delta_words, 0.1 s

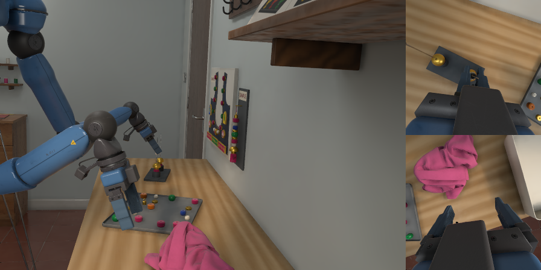R -152 351 888, 34 94 -1, -3 0 -100, 94. L -188 376 1767, 56 82 14, 25 -1 -97, 16. Camera 515, 1 16 99, 100 -5 0

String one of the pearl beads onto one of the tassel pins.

R right 0 L down 29 tipaway 0 close 16
